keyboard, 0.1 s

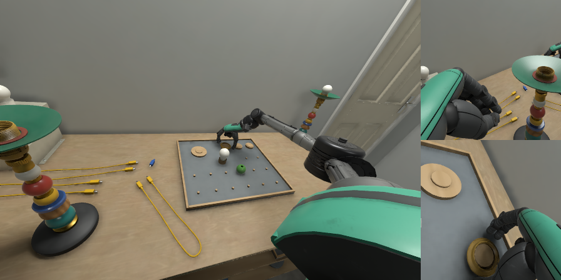R 149 440 638, -3 100 0, -85 -3 52, 67, tips 15 6 124, 24 88 126, 6 88 126, -10 40 66, -21 39 60. L -458 156 126, 59 79 19, -1 25 -97, 0, tips 14 -43 123, 21 -52 125, 4 -52 125, -12 -51 122, -28 -53 109. Base. Head -41 24. Camera 472, 8 55 83, 99 -15 0

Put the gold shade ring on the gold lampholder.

R> a1 f2
